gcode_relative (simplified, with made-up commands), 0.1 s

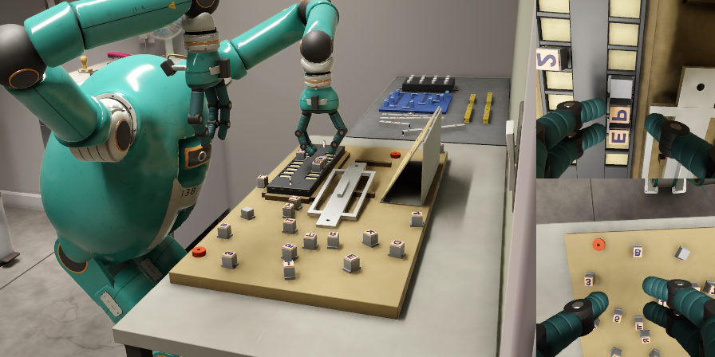R 336 -283 238, 0 0 -100, 0 100 0, 27, tips 0 -23 145, 12 22 147, -12 22 147. L 432 87 97, 3 -1 -100, 100 0 3, 30, tips 0 24 145, 12 -23 146, -12 -23 146. Base. Camera 806 -1202 539, -34 87 -36, 94 35 -6

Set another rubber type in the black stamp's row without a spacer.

T2 G91 G1 X15.9 Y14.3 Z11.5 A0.1 B0.2 C2.0 S31.0
